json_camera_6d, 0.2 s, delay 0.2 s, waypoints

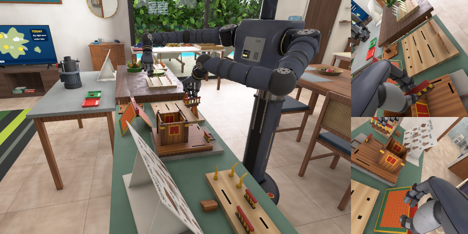R -153 -261 1268, -1 90 44, 8 44 -89, 23, tips 15 28 124, 24 65 125, 6 65 125, -10 40 66, -22 39 59. L 90 -100 1044, -1 90 44, 42 40 -81, 4, tips 15 -37 125, 23 -57 126, 6 -56 126, -10 -43 56, -22 -41 51. Base. Camera 632, 1 -90 -44
{"right": {"position": [-0.153, -0.261, 1.268], "rotation": [0.997, -0.026, 0.077, 0.081, 0.439, -0.895], "gripper": 0.023, "thumb": [0.015, 0.028, 0.124], "index": [0.024, 0.065, 0.125], "middle": [0.006, 0.065, 0.125], "ring": [-0.010, 0.040, 0.066], "little": [-0.022, 0.039, 0.059]}, "left": {"position": [0.090, -0.100, 1.044], "rotation": [0.907, -0.180, 0.381, 0.421, 0.404, -0.812], "gripper": 0.004, "thumb": [0.015, -0.037, 0.125], "index": [0.023, -0.057, 0.126], "middle": [0.006, -0.056, 0.126], "ring": [-0.010, -0.043, 0.056], "little": [-0.022, -0.041, 0.051]}, "base": [0.000, 0.000, 0.000]}

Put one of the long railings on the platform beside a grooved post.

{"right": {"position": [-0.153, -0.262, 1.268], "rotation": [0.997, -0.026, 0.077, 0.081, 0.439, -0.895], "gripper": 0.023, "thumb": [0.016, 0.027, 0.124], "index": [0.023, 0.065, 0.125], "middle": [0.006, 0.065, 0.125], "ring": [-0.010, 0.040, 0.065], "little": [-0.021, 0.039, 0.059]}, "left": {"position": [0.078, -0.108, 1.096], "rotation": [0.958, -0.118, 0.263, 0.288, 0.428, -0.857], "gripper": 0.000, "thumb": [0.017, -0.059, 0.116], "index": [0.022, -0.047, 0.122], "middle": [0.005, -0.044, 0.120], "ring": [-0.010, -0.043, 0.056], "little": [-0.021, -0.041, 0.051]}, "base": [0.000, 0.000, 0.000]}
